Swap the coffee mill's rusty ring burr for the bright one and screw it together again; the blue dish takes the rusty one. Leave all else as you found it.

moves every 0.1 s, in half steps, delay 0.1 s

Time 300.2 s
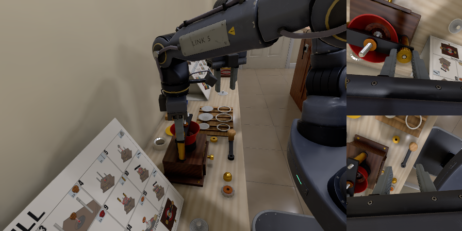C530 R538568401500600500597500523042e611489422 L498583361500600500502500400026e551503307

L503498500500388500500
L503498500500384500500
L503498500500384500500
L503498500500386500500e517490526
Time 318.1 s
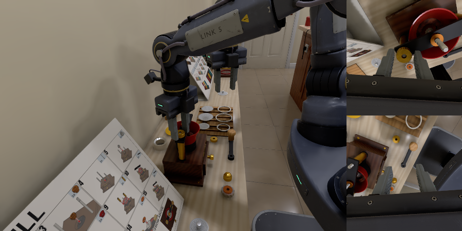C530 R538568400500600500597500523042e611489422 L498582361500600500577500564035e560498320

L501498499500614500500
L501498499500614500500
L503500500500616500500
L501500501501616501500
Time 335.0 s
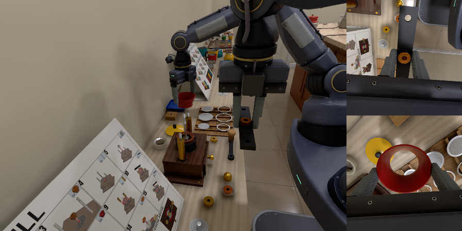C530 R505593441500600499571500571092e578507433 L533561335500600500597500476026e592490283

R503580521501482501500
R502562507500490500500
R501544501500496500500
R501530499
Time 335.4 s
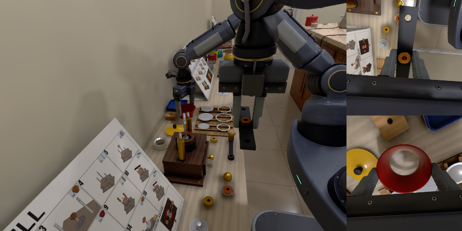C530 R505610447500600500561500579092e573514437 L533561335500600500597500476026e592490283

R501520499500500500518
R503510500500500500500
hold
hold
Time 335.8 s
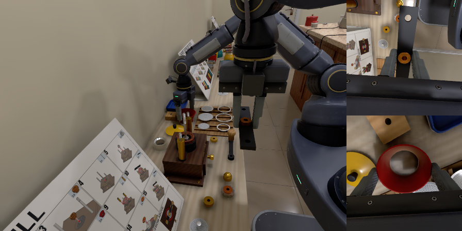C530 R505616447500600500560500580092e571516438 L533561335500600500597500476026e592490283

hold
hold
hold
hold
R501484499
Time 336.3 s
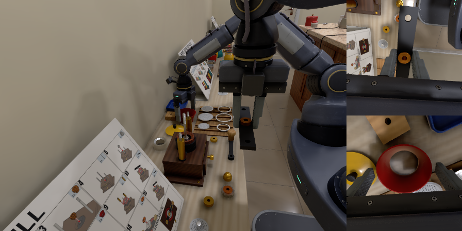C530 R505616447500600500560500580110e571516438 L533561335500600500597500476026e592490283

R501468499500500500460
R503438497497506500500
R502414491493512499500
R501394472487522497500
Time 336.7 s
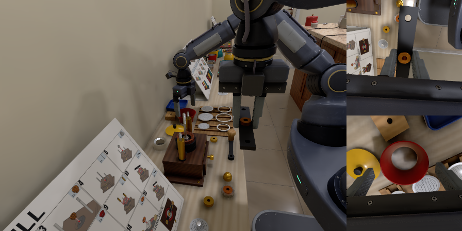C530 R505607447500600499562501578104e573513437 L533561335500600500597500476026e592490283

R499392446484528494500
R499408416483532493500
R497428391482532490500
R498448373482532490500
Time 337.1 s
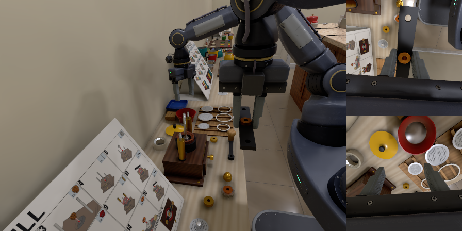C530 R505587434503599487577506563070e578508434 L533561335500600500597500476026e592490283

R499466368482528490500
R499470365482528490500
R497470367484528488500
R496472366485530487500
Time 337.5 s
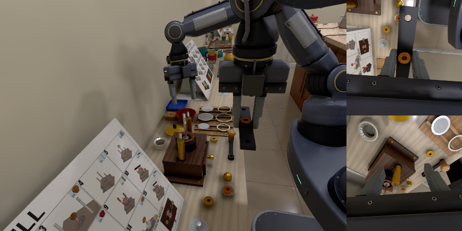C530 R503579406506596474589507545070e577506426 L533561335500600500597500476026e592490283

R498482370485528487500
R497510383487524488500
R498538402488520489500
R500558439493512493500
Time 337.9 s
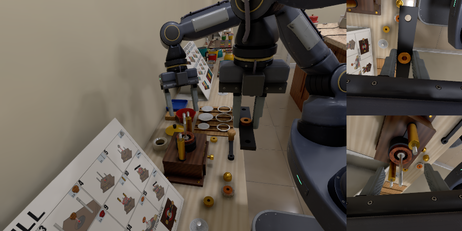C530 R502579381509593464596501527070e573507417 L533561335500600500597500476026e592490283

R503564473494506498500
R503556497
R501546501
R501532501
